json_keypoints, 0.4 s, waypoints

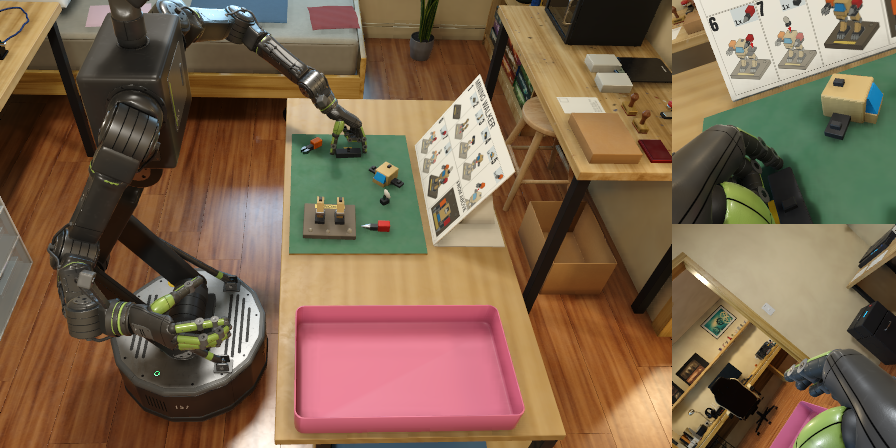R 218 -538 1098, 87 49 4, 49 -87 10, 96, tips 15 -12 123, 21 106 124, 4 106 125, -13 107 122, -28 104 102. L 523 230 829, 3 -37 -93, -100 -7 -1, 57, tips 15 2 126, 15 -95 126, 6 -43 74, -10 -40 66, -21 -39 59. Base. Camera 383 -1183 1963, 6 69 -72, 100 -4 4
{"right": {"points": [114.2, -597.5, 1093.4, 190.0, -487.9, 1092.1, 246.8, -588.4, 1103.4], "thumb": [14.9, -12.0, 123.1], "index": [21.1, 105.6, 124.2], "middle": [3.9, 106.3, 125.3], "ring": [-12.5, 106.7, 121.6], "little": [-28.1, 104.4, 102.2]}, "left": {"points": [518.7, 274.8, 939.8, 484.7, 227.3, 828.2, 561.0, 232.6, 828.9], "thumb": [14.9, 2.5, 125.5], "index": [15.0, -94.7, 126.1], "middle": [6.3, -43.4, 73.9], "ring": [-9.8, -39.9, 65.9], "little": [-21.2, -39.2, 59.3]}, "base": [0.0, 0.0, 0.000]}

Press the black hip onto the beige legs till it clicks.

{"right": {"points": [114.3, -597.7, 1093.2, 190.1, -488.1, 1092.0, 246.9, -588.6, 1103.3]}, "left": {"points": [518.1, 274.2, 937.5, 492.2, 227.3, 826.0, 552.3, 231.5, 826.5], "thumb": [15.5, -11.9, 126.1], "index": [15.5, -80.3, 126.9], "middle": [6.3, -43.4, 71.7], "ring": [-9.8, -40.4, 63.6], "little": [-21.3, -38.9, 57.3]}}
